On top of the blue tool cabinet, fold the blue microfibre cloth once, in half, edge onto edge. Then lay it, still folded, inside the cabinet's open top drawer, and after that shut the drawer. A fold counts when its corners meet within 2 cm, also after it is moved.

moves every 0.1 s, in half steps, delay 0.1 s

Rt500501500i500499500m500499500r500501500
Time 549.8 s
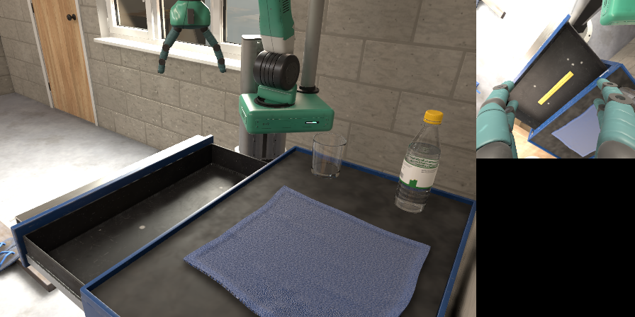C527 R476551477500600500599500514126t518426647i518574647m482574647r482426647e523474534

R510506482500506500500t500512500i500488500m500488500r500512500
R525514456500518500500
R537520429500526500500t500510499i500490499m500490499r500510499
R545524417500530500500t500507499i500490499m500490499r500510499
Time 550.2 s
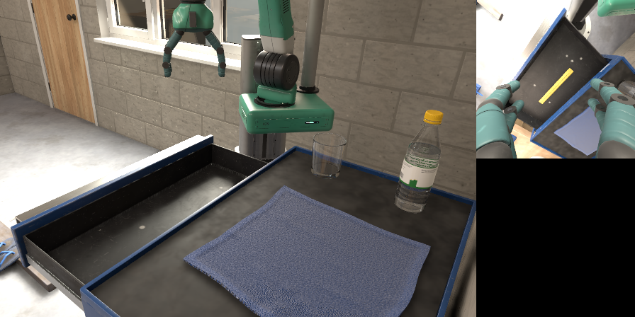C527 R479553471500600500600500506109t518437647i518562647m482562647r482438647e523475532

R546524413500532500500t500506500i500489500m500489500r500511500
R546524413498534499500t500506500i500488500m500488500r500512500
R546526413498532499500t500506500i500488500m500488500r500512500
R548528414498532499500t500507500i500488500m500488500r500512500
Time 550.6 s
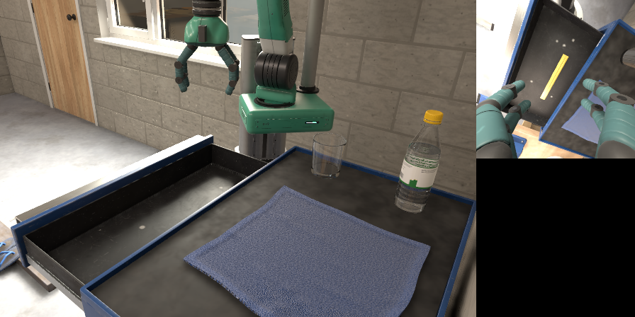C527 R488558453500600500599500483088t518445646i518550647m482550647r482450647e521478521

R546534416500532500500t500508500i500488500m500488500r500512500
R545538417500530500500t500509500i500488500m500488500r500512500
R542546420498526499500t500509500i500488500m500488500r500512500
R541550422497524500500t500509500i500495500m500495500r500505500
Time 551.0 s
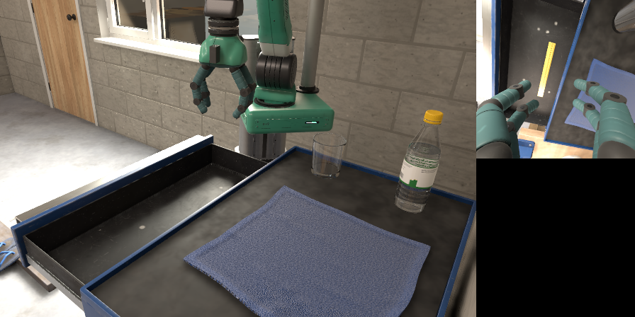C527 R498565436500600501593500463064t518455646i518535647m482535647r482465647e521483507

R543552423497524500500t500512500i500495500m500495500r500505500
R543550423500524500500t500512500i500497500m500497500r500503500
R543550423500524500500t500503500i500492499m500492499r500508499
R540552423498524499500t500511497i500478494m500478494r500522494
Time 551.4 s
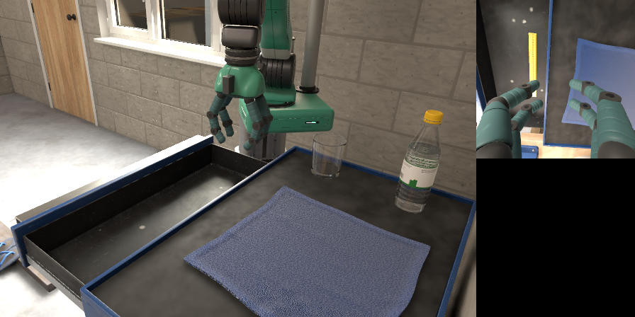C527 R506575420500600501585501447044t518469647i518529647m482529647r482471647e522491492

R536548431498522499500t500505499i500494499m500494499r500506499
R533540441498518499500t500513497i500489496m500489496r500511496
R521526460499512502500t500497502i500512503m500512503r500488503
R510512482
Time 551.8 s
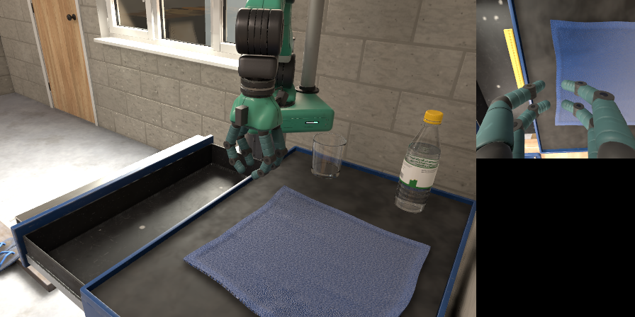C527 R513584406500600501576500436021t518479644i518516643m482516643r482484643e524502480

hold
hold
hold
R497524492
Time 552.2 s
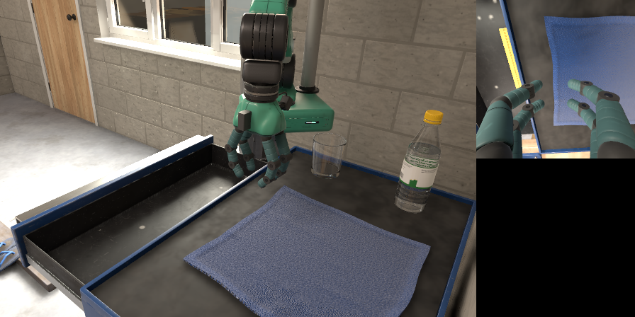C527 R514585405500600500576500435039t518472647i518527647m482527647r482473647e525504478

R494548482
R494566474
R494566474
R496558483
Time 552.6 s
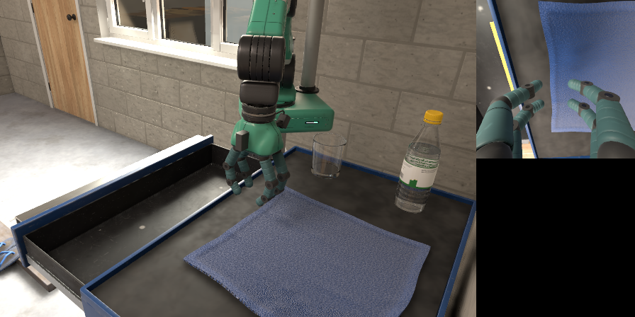C527 R513595401500600500576500435039t518472647i518528647m482528647r482472647e524509474

R497552492
R500544497
R500538500
R500522500
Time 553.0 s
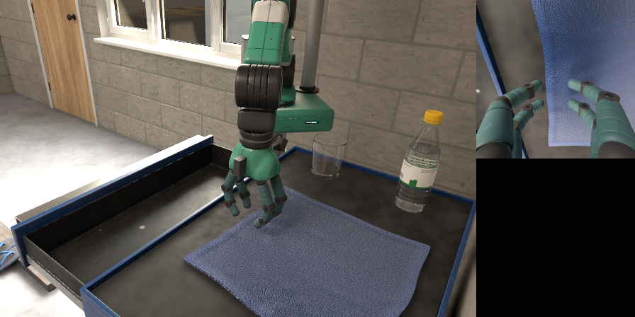C527 R512605400500600500576501435039t518472647i518528647m482528647r482472647e523515469

hold
hold
hold
R500504500
R500508500
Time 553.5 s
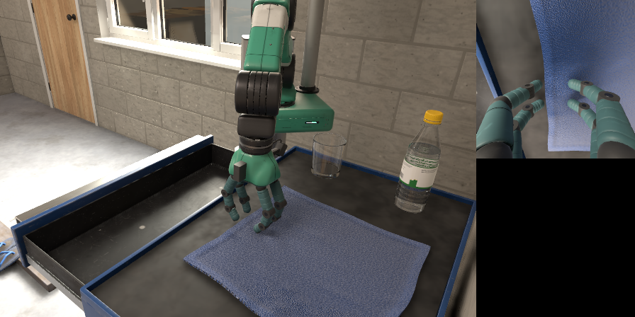C527 R512607400500600500576500435039t518472647i518528647m482528647r482472647e523516469

hold
hold
Rt500506500i500496500m500495500r500505500
hold
Rt500506500i500496500r500505500
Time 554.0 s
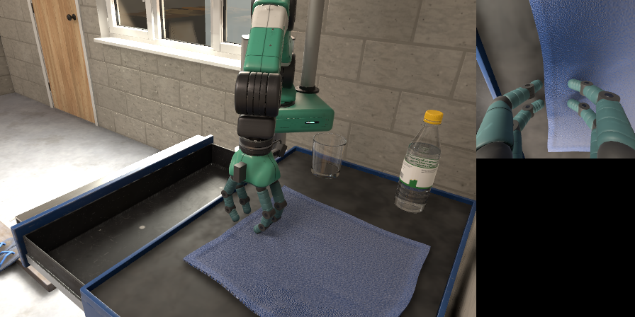C527 R512607400500600500576500435038t518473647i518527646m482527646r482473647e523516469

Rt500506500i500496500m500495500r500505500
Rt500506500i500496500r500505500
Rt500506500i500496500m500495500r500505500
Rt500506500i500496501m500495500r500505500
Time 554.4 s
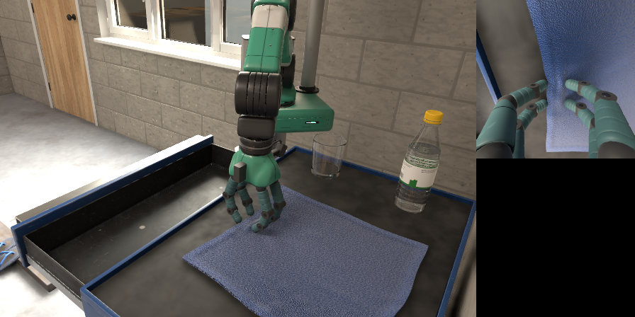C527 R512607400500600500576500435025t518482647i518523646m482522646r482479647e523516469

Rt500506500i500496501r500505500
Rt500506500i500496500m500496500r500505500
Rt500506500i500495500m500495500r500505500
Rt500506500i500495500r500505500
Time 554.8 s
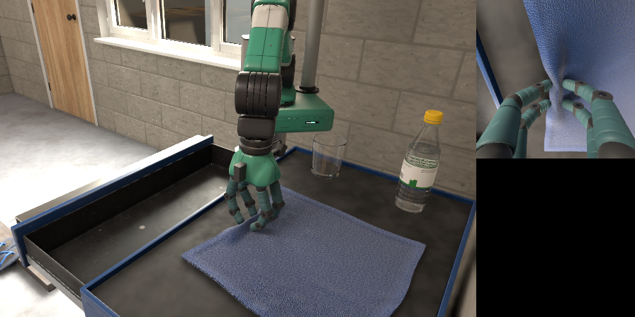C527 R512607400500600500576500435013t518489647i518518647m482518646r482485647e523516469

Rt500506500m500495500r500505500
Rt500506500i500496500m500495500r500505500
Rt500506499i500495500r500505500
Rm500495500r500506500
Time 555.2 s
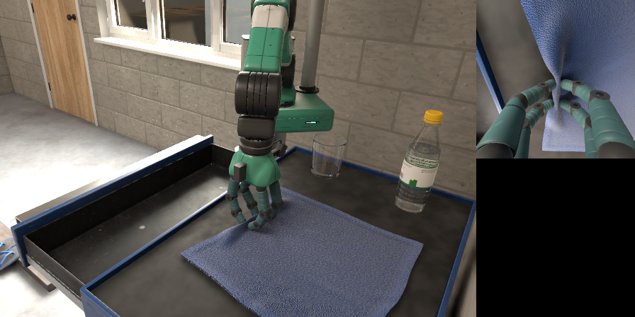C527 R512607400500600500576500435005t518495647i518515647m482514646r482490647e523516469

Rt500503499i500499500m500495500r500506500
Rm500494499r500507499
Rt500504498i500497499m500497499r500504498
Rt500515492i500481492m500481491r500520489
Rt500525485i500466482m500466480r500534478
Rt500532478i500457472m500457470r500542467
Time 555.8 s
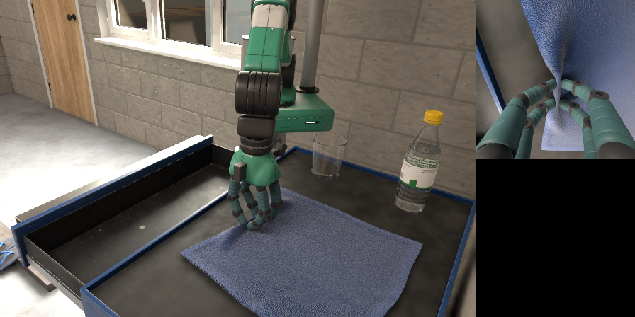C527 R512607400500600500576500435002t518496647i518515647m482512647r482494647e523516469

hold
R499502502m500458471r500541468
R491486508
R481468516
R473450522
R471442525
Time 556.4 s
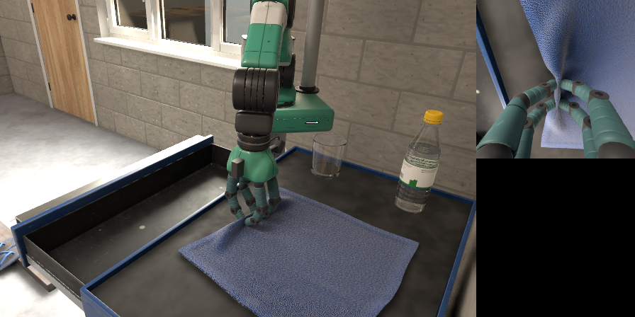C527 R511606400500600500576500435001t518497647i518515646m482511647r482494647e523514470

R469440526
R469442526
R468442528
R469444526
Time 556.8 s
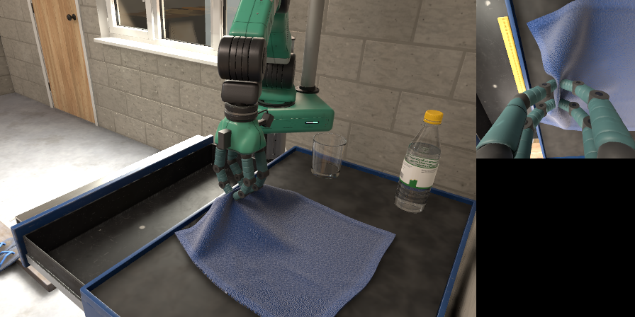C527 R505593406500600500576500435001t518497647i518515646m482511647r482494647e520506477

R471448525
R477458520
R485476511
hold
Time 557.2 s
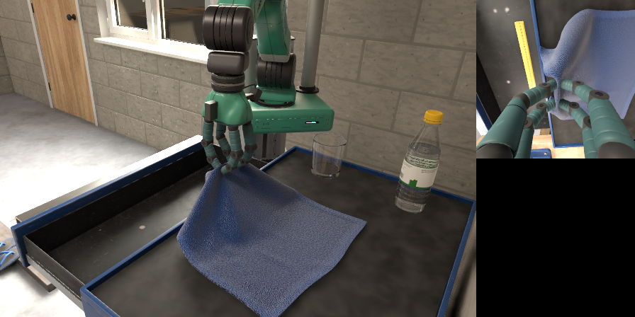C527 R499582411500600500576500435001t518497647i518515646m482511647r482494647e518501482

hold
R501500498
hold
hold
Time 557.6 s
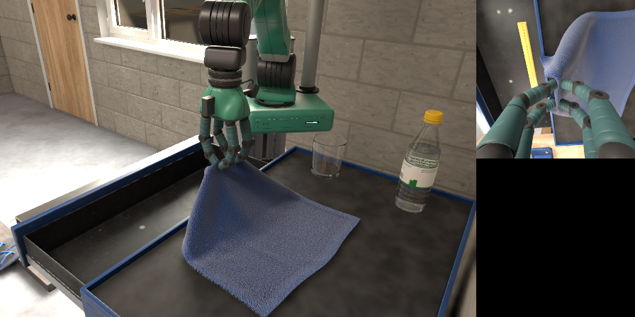C527 R498581412500600500576500435001t518497647i518515646m482511647r482494647e518501483

hold
hold
R520498483
R542498467500502500500
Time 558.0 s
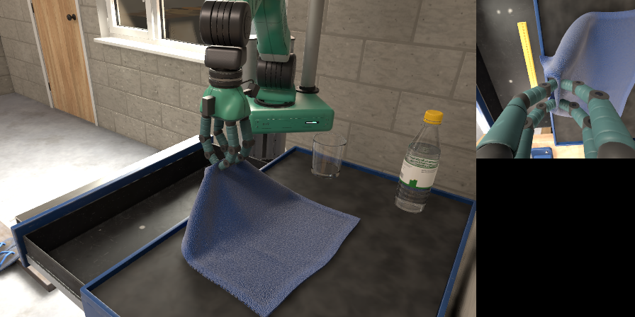C527 R498581412500600500576500435001t518497647i518515646m482511647r482494647e518501483

R558498455500504500500
R559500450500506500500
R556506451
R556516451
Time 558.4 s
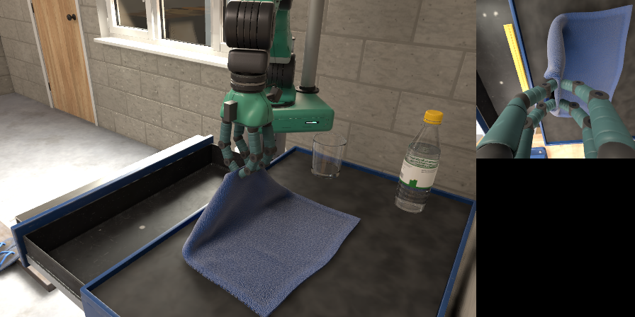C527 R509581402499600500574501432001t518497647i518515646m482511647r482494647e522506477

R555524452
R553530454
R548538457
R544546459498500499500
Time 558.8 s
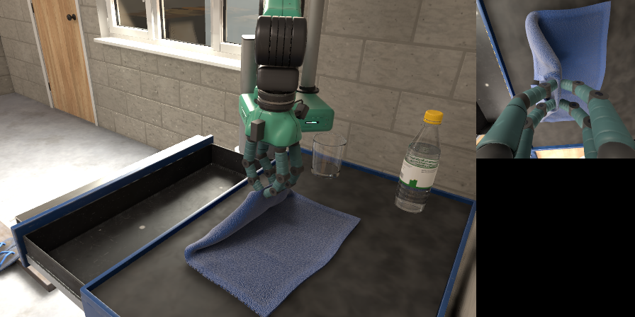C527 R520586393499600500574501432001t518497647i518515646m482511647r482494647e527516468

R539552465
R535552469
R528550474
R520546480
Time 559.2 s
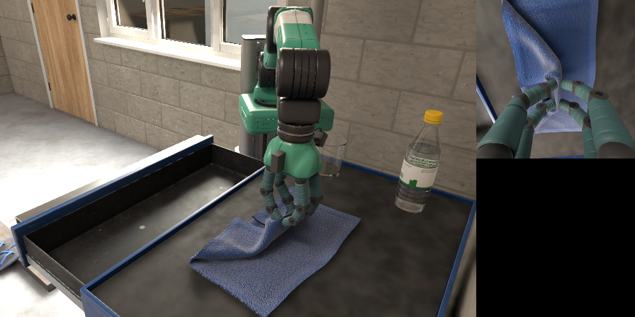C527 R528596385500600500573500432001t518497647i518515646m482511647r482494647e531527461

R516542485
R513536488
R508522494
R503508497
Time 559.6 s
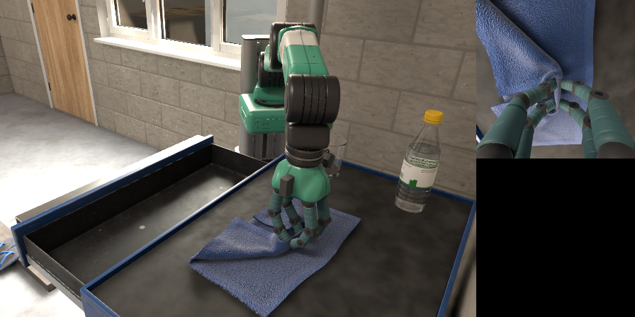C527 R531604382500600500574500432001t518497647i518515646m482511647r482494647e533535458

hold
R500500500
hold
Rt500526482i500462477m500463475r500537473
R500498500t500507493i500480490m500482489r500516489
R500496500t500484499i500504499m500507498r500488498
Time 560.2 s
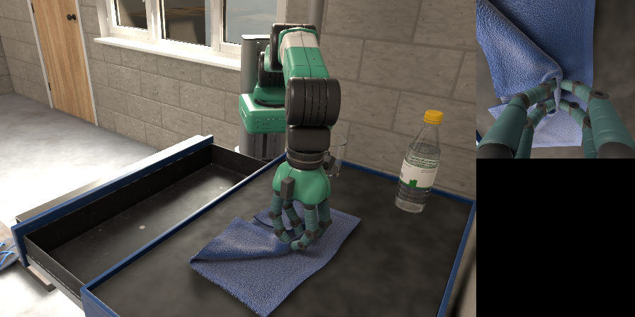C527 R531605382500600500574500432001t518497647i518515646m482511647r482494647e533536458

R500496500t500476500i500514501m500517500r500478500
R500496500t500476500i500518501m500520501r500476500
R500496500t500486500i500513501m500513501r500484501
R500496500t500497500i500504500r500494500
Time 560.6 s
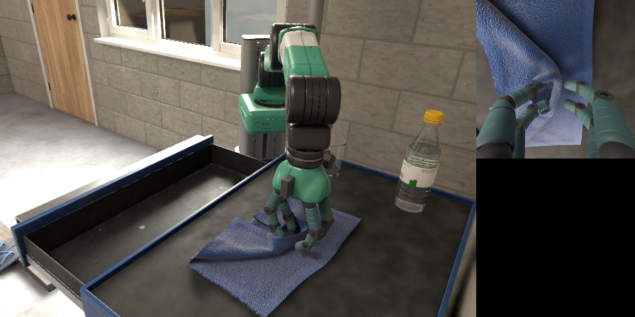C527 R531604382500600500574500432033t518475647i518524646m482524646r482477646e533535458

R500496500m500500501r500500501
R500486500500504500500t500503499i500494499m500494499r500506499
R500466500497512497500t500509498i500486497m500486497r500514497
R497452500495522496500t500511497i500482495m500482495r500517495
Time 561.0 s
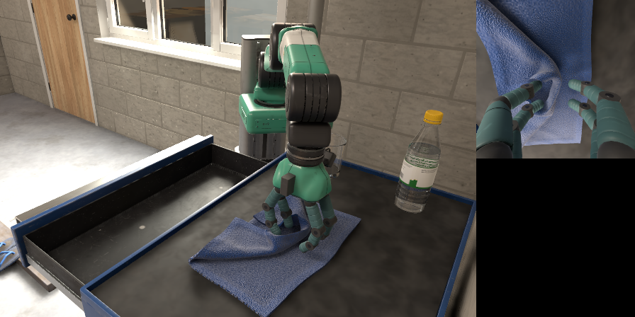C527 R531603382500600500573500432039t518472646i518527646m482528646r482473646e533535458

R494450500495532496500t500507499i500489498m500490498r500510498
R492462501498536496500t500493502i500511503m500511503r500489503
R492476501500538494500
R490486499500540494500
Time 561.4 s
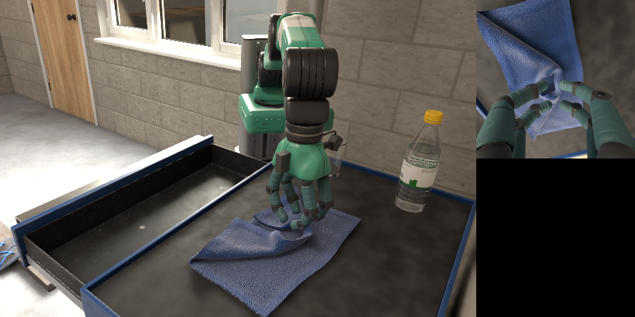C527 R531593382502600497558496419019t518479645i518515644m482516644r482484644e532531460

R490490499500540494500
R490492499502540494500
R490492499502538494500
R489492501501538496500
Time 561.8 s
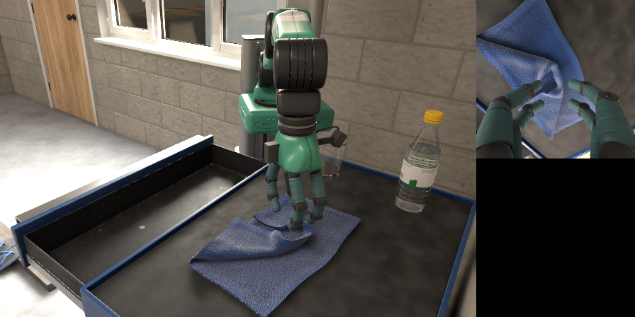C527 R529591382505600496533494406039t518472646i518527647m482528647r482472647e530530460

R489492501500540494500
R489490501500540494500
R490492499502540494500
R490492499502538494500
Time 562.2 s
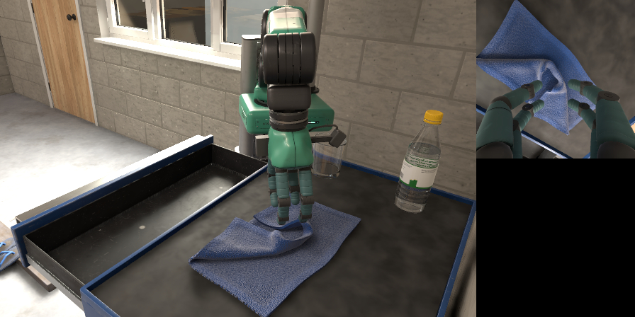C527 R526589382508600495505494400039t518472646i518527647m482528647r482472647e528529461

R490492499501538493500
R489490501500538494500
R489490501501540496500
R490490499501538496500
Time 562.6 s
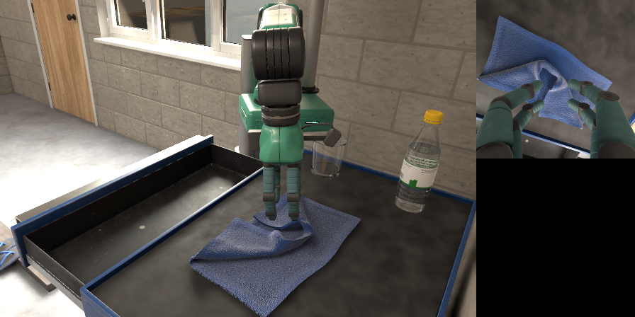C527 R524587382511599493478496403039t518472646i518527647m482528647r482472647e526528462

R490492499501538496500
R490490499500538494500
R490490499501540493500
R490492499501538493500
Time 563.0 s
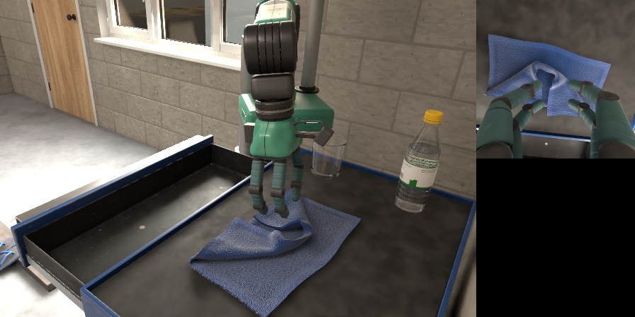C527 R522585382512599491452497412039t518472646i518527647m482528647r482472647e525525463

R490494499501534496500
R494494500501524498500
hold
hold
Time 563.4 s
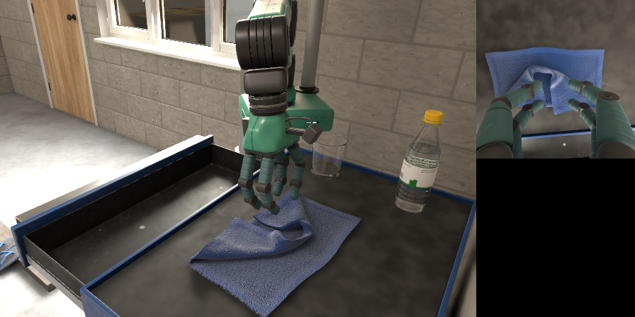C527 R521584382513599488433500426039t518472646i518527647m482528647r482472647e524524464

hold
R492522506500496500500
R485544511500490500500
R480558511498488499500
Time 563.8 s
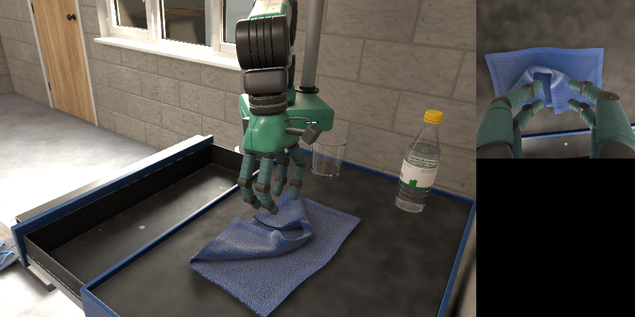C527 R520585382513599489433500426039t518472646i518527647m482528647r482472647e523523464

R482558508498488499500
R488554508500492500500
R493546505
R499540502500498500500
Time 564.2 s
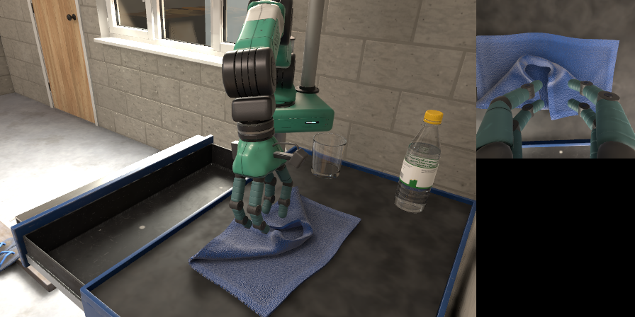C527 R517597384514598489439500421039t518472646i518527647m482528647r482472647e521523465

R500536500
R500524500
hold
hold
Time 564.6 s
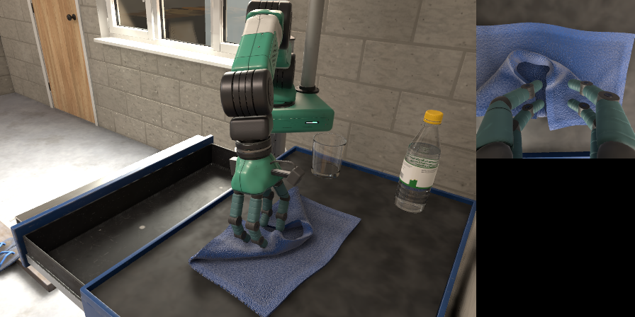C527 R517604385514598490439500421039t518472646i518527647m482528647r482472647e521525464

hold
hold
Rt500505500i500495500m500495500r500505500
hold
Rt500505500i500495500m500495500r500505500
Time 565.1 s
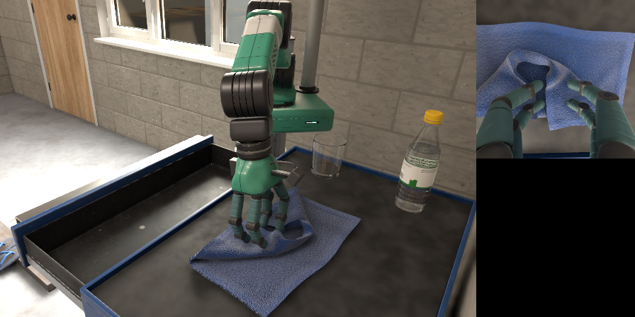C527 R517604385514598489439500421035t518475646i518525647m482526647r482474647e521525464

Rt500505500i500495500m500495500r500505500
Rt500505500i500495500m500495500r500505500
Rt500505500i500495500m500495500r500505500
Rt500505500i500495500m500494500r500505500
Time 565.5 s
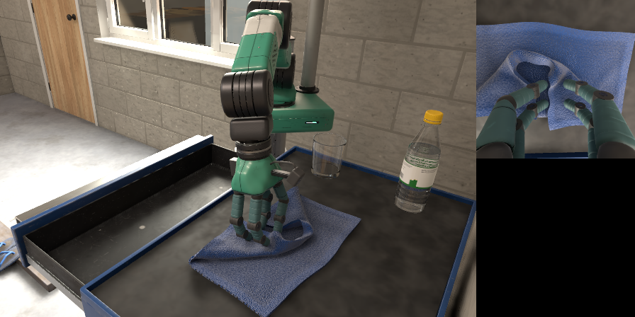C527 R517604385514598489439500421022t518481646i518520647m482521647r482480647e521525464

Rt500505500i500495500m500494500r500505500
Rt500505500i500495500m500494500r500505500
Rt500505500i500495500m500494500r500505500
Rt500505500i500494500m500494500r500505500
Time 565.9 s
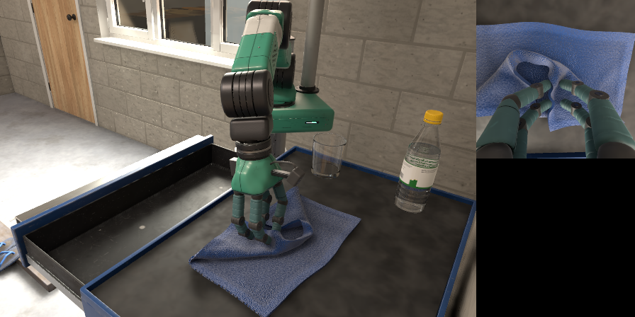C527 R517604385514598489439500421010t518487646i518514647m482515647r482486647e521525464

Rt500505500i500494500m500494500r500505500
Rt500505500i500494500m500494499r500506500
Rt500505500i500494499m500493499r500506499
Rt500506499i500493499m500493499r500506499
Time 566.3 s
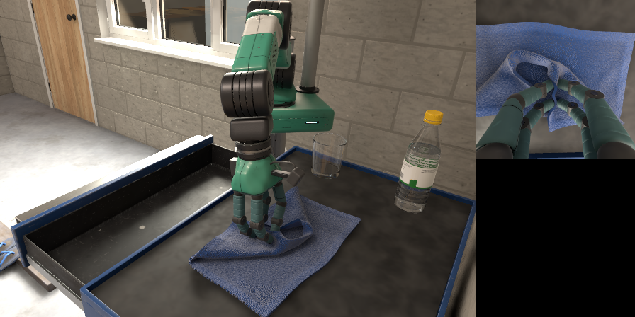C527 R517604385514598489439500421002t518492648i518510648m482509647r482490648e521525464

Rt500503499i500496499m500493499r500507499
Rt500502499m500497499r500508499
Rt500509496i500487495m500488495r500511495
Rt500520489i500472484m500472484r500527484
Rt500530481i500459471m500459471r500539471
Rt500532479i500456467m500457467r500542468
hold
R498494499502500504500
R495480493506500511500
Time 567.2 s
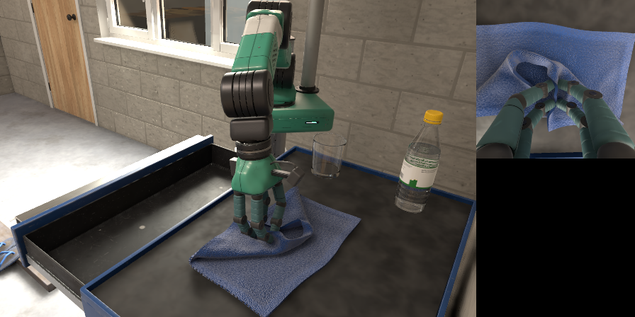C527 R517604385514598489439500421000t518493647i518509648m482508647r482492647e521525464

R494468489513500516500
R492462485514500520500
R492470491511500518500
hold
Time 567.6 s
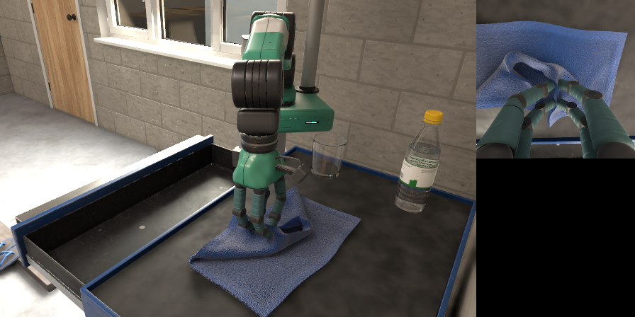C527 R515598383504600496439500420000t518493647i518509648m482508647r482492647e523532460

R499496502503502503500
R500500500
hold
hold
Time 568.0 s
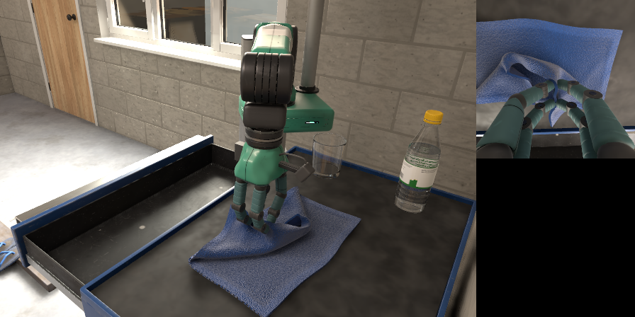C527 R514596383500600499439499421000t518493647i518509648m482508647r482492647e524537458

hold
hold
R498500496499486502500
R497500495496470502500
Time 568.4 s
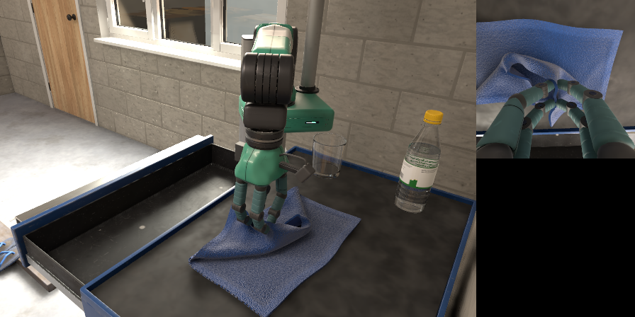C527 R515596383500600499439500421000t518493647i518509648m482508647r482492647e524537458

R497500495496462502500
R497498495496462502500
R497500495497462503500
R497500495497460503500
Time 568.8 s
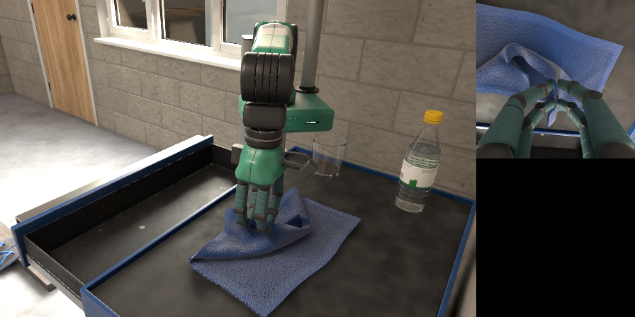C527 R514596381499600497459497409000t518493647i518509648m482508647r482492647e524536458

R498500493496460502500
R497498492496460502500
R495500493496462502500
R497500492496462502500m500458468
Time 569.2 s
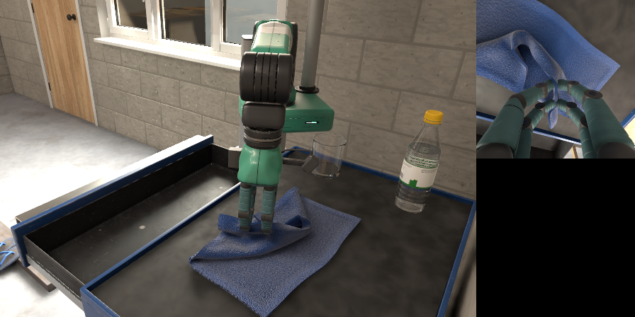C527 R513596380499600494486494401000t519493647i518509648m482508647r482492647e524535459

R499500492495462503500
R502500491496460505500
R505500491496460505500
R505502488495462506500
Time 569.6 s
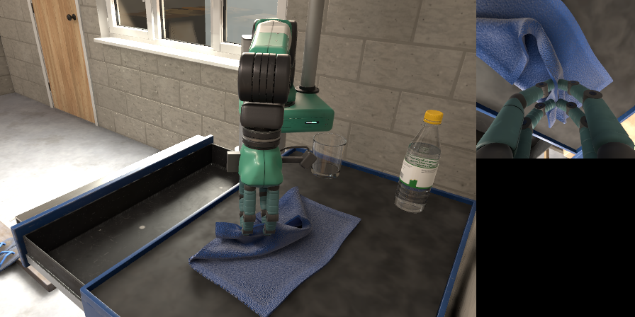C527 R513596378499600491510491401000t519493647i518509648m482507647r482492647e524534459

R505502488495462506500
R506500490495462506500
R505502488496462505500
R506502487496460505500
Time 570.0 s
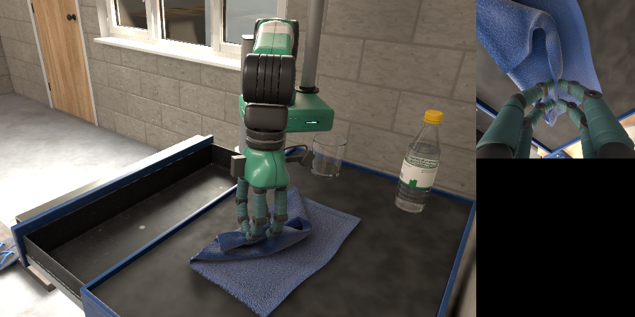C527 R514597376498599487540489409000t520493647i518509648m482508647r482492647e525534459

R506502487495460506500
R509502487495462506500
R515506479492464506500
R523514467488464508500
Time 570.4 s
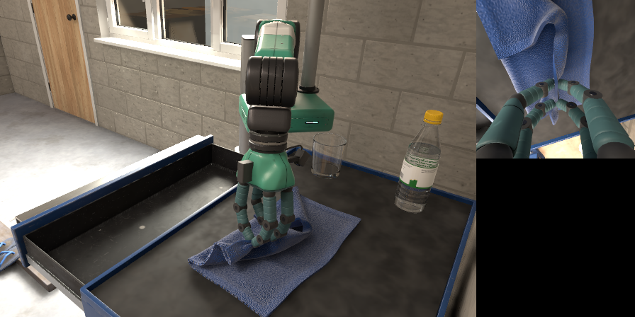C527 R515597373498599483564488424000t520493647i518509648m482508647r482492647e525534459

R531520461485468508500
R533522462485474505500
R529522464486484504500
R525520468489494501500
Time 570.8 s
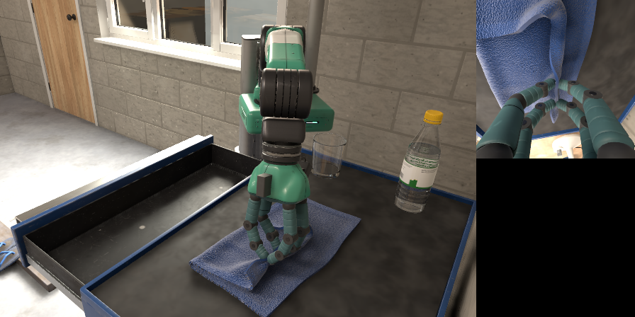C527 R520600367498597475578486439000t520493647i518509648m482508647r482493647e528537458

R517514480493500499500
R507504492496500499500
hold
R498498499
